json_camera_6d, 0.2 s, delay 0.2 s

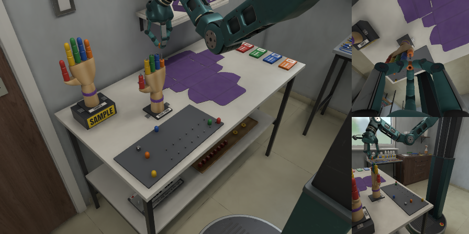R -56 -279 1045, 0 75 66, 98 14 -16, 12, tips 0 -14 151, 11 7 151, -13 8 152. Base. Camera 790, -1 -75 -66
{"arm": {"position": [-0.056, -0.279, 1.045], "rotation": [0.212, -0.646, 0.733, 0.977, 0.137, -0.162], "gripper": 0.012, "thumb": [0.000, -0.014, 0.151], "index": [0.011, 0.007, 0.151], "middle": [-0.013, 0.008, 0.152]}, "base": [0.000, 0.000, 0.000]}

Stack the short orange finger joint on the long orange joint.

{"arm": {"position": [-0.056, -0.270, 1.055], "rotation": [0.211, -0.647, 0.732, 0.977, 0.137, -0.160], "gripper": 0.000, "thumb": [0.000, -0.004, 0.146], "index": [-0.003, -0.001, 0.143], "middle": [0.001, -0.002, 0.143]}, "base": [0.000, 0.000, 0.000]}
